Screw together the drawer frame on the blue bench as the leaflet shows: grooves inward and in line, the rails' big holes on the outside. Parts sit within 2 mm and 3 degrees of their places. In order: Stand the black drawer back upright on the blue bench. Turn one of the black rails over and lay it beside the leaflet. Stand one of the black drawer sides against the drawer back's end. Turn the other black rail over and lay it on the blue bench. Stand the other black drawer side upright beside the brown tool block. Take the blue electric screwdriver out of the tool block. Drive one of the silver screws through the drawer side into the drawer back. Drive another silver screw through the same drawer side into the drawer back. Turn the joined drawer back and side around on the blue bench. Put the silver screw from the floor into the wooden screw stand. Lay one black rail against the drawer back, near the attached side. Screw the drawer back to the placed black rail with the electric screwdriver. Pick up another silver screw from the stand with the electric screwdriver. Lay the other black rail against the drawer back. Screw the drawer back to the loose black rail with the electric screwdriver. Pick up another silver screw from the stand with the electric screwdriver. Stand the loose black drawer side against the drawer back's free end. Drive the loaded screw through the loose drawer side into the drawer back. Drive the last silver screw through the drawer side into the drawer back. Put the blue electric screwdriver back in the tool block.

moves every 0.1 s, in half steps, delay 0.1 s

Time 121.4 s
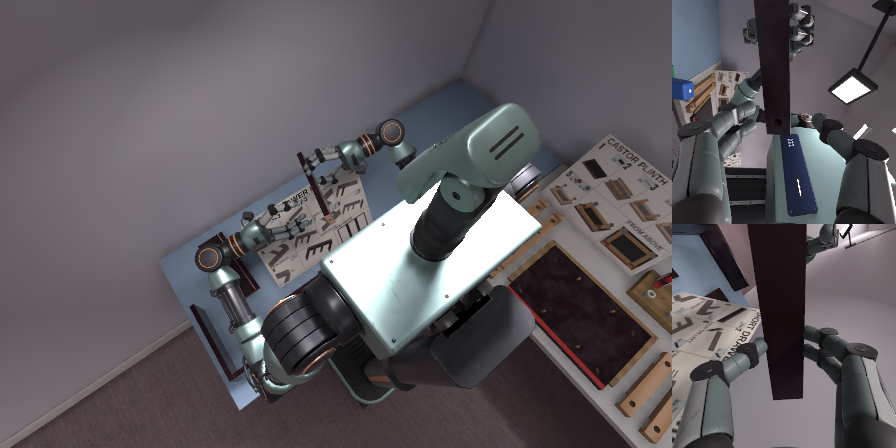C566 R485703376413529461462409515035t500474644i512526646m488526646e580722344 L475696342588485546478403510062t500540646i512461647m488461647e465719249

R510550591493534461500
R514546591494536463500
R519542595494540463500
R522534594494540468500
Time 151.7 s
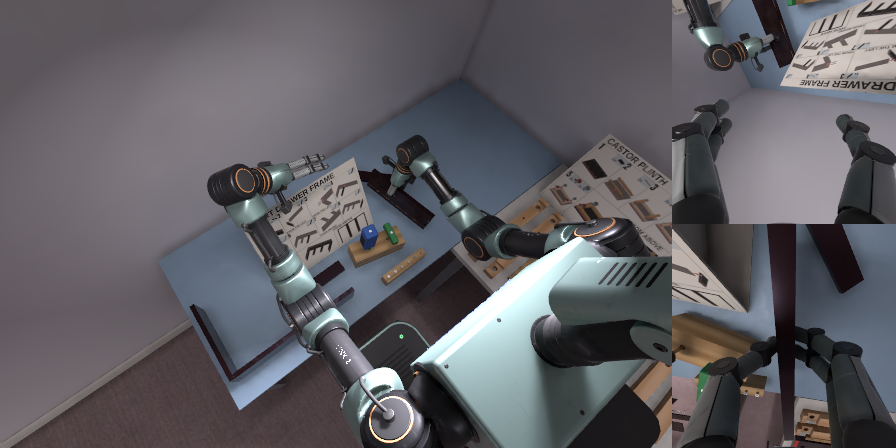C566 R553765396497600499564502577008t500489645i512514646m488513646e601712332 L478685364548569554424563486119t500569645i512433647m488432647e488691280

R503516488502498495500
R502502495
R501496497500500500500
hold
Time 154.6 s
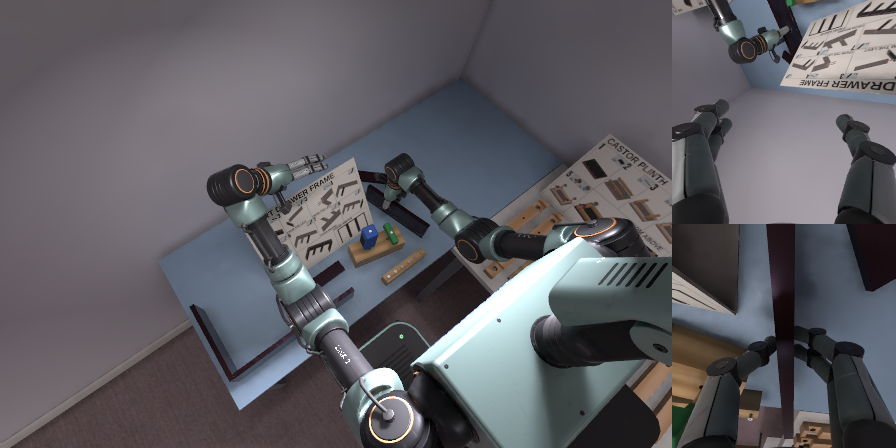C566 R552781394504600499562498579013t500486646i512516646m488516647e596712330 L478685363548569554424563486119t500569645i512433647m488432647e487691280

Rt500487500i500510501m500510500
Rt500490500i500507501m500508500
Ri500504500
hold
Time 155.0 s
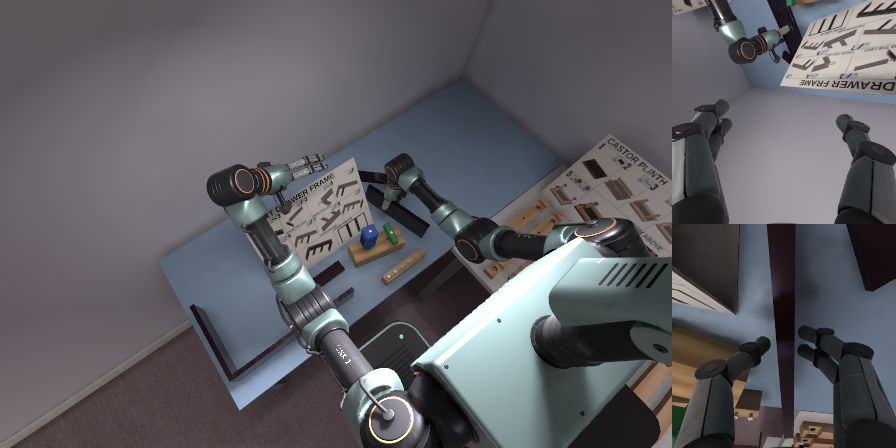C566 R552781394504600499562498579032t500475645i512524647m488524647e596712330 L478685363548569554424563486119t500569645i512433647m488432647e487691280

R501490497i500501500 L498504496498498501500t500492500i500509500m500508500
R501478497 L490518494497496504500t500488500i500512500m500511500
R503456496 L478540491496490511500t500489500i500512500m500511500
R503432496 L465562486494484516500t500493500i500512500m500511500
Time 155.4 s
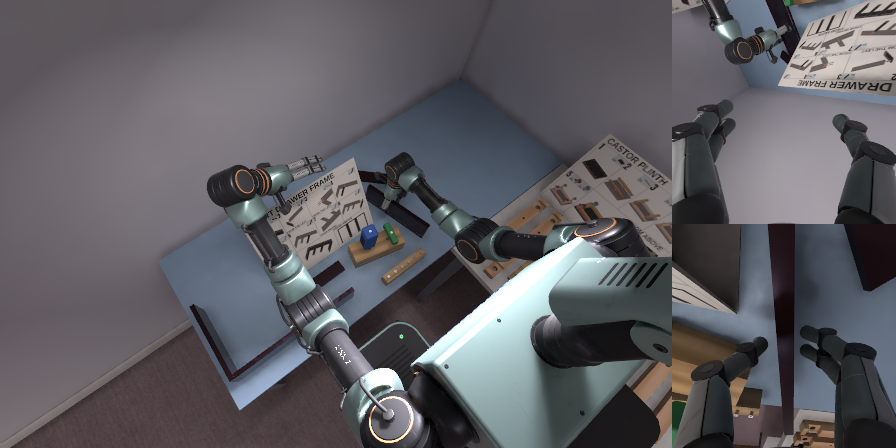C566 R552779394504600499562498579035t500473645i512526647m488526647e596712330 L477686363547570553423563485106t500562646i512440647m488439647e487692279

R501414497 L455578479492482521500t500495500i500512500m500511500
R501406497 L450586473490482525500t500496500i500505500m500511500
R501412497 L448590465488482526500t500494500i500505500m500504500
R502430499500500500500 L448588460486482527500t500493500m500504500
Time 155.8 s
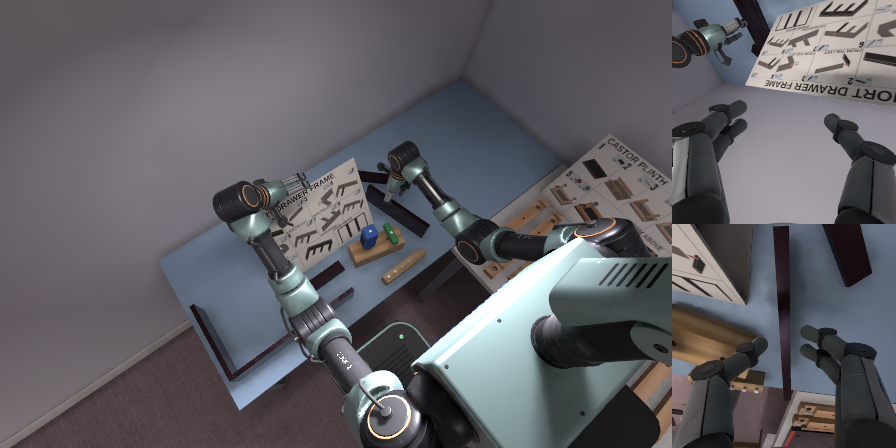C566 R552763393504600499562498579035t500473645i512526647m488526647e596712330 L468702360530579554418550472085t500554646i512452647m488451647e490699273

R502458499 L447584454485482529500t500499500i500505500m500503500
R502482499 L447582450486484531500t500485500i500516499m500516499
L448580441484486532500t500497500i500501500m500501500
R501498497 L450574435482488533500t500488499i500507499m500507499
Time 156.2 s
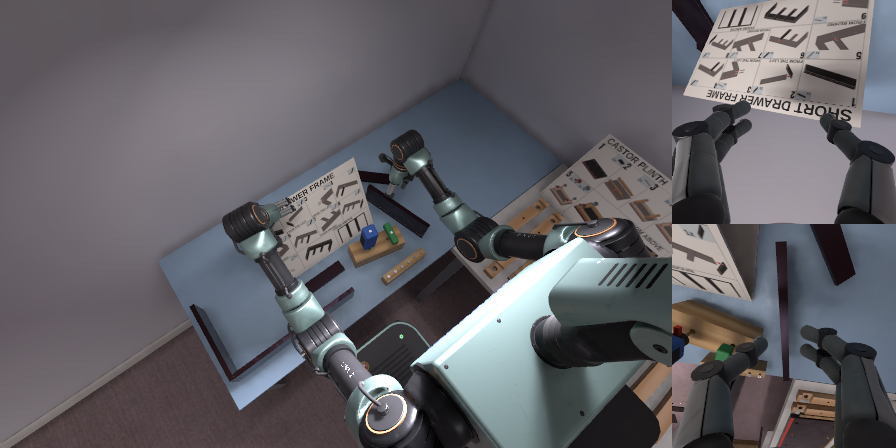C566 R552753393504600499562498579035t500473645i512526647m488526647e595711331 L457718352510587549415533459077t500550646i512456647m488455647e493706265

L452566432480490534500t500504499i500492500m500493500
L452566426479492534500
L453558420479492534500t500506500
L454554413477494535500i500497500
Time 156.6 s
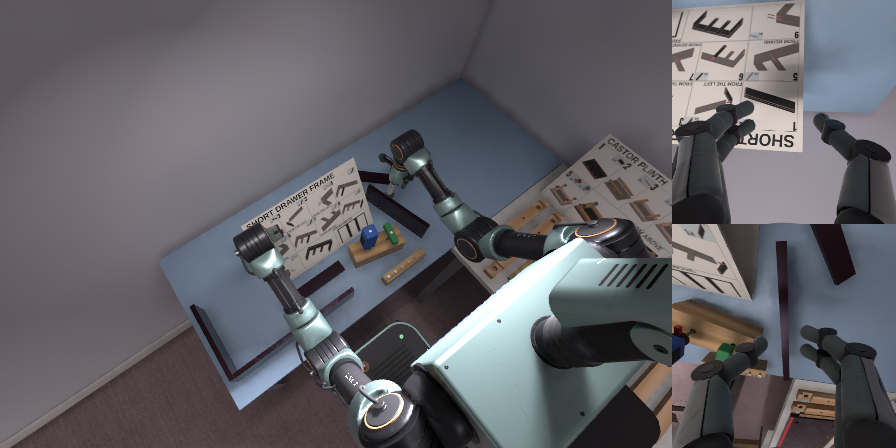C566 R552753393504600499562498579035t500473645i512526647m488526647e595711331 L444736337483592535414503449069t500544645i512458646m488458647e498713256

L456546412475496536500
L458542407471498538500
L461532403470500539500
L463526398468502540500
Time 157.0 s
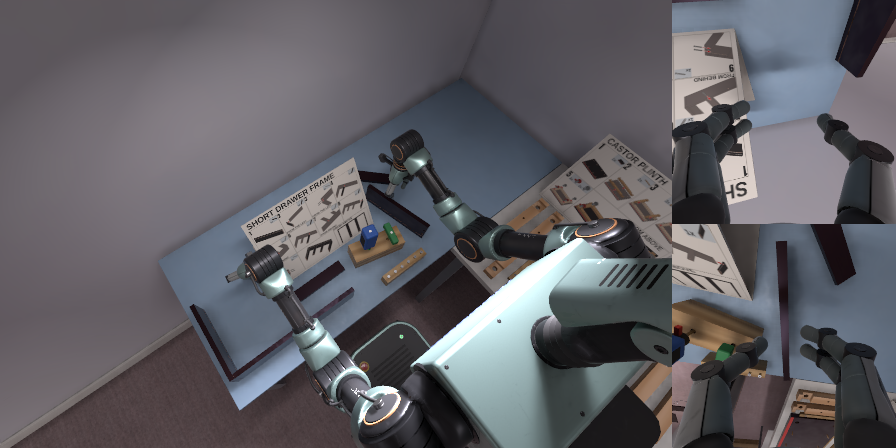C566 R552753393504600499562498579035t500473645i512526647m488526647e595711331 L434746318459589518418472449074t500546645i512455646m488455647e503718246

L466516395464506541500
L469506393461508543500
L475500397458510542500
L481496398456512543500
